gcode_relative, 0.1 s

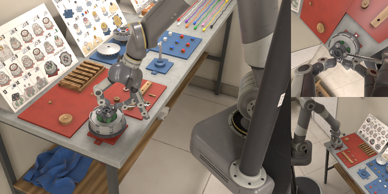R 430 276 127, 13 38 -92, -35 -84 -40, 14, tips 0 -20 158, 30 123 159, 0 18 160, -30 123 159. Base. Camera -368 688 862, 65 -45 -61, -56 -83 1

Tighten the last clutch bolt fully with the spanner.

G91 G1 X1.4 Y2.5 Z0.3 A-0.1 B-0.1 C-4.7 S14.3
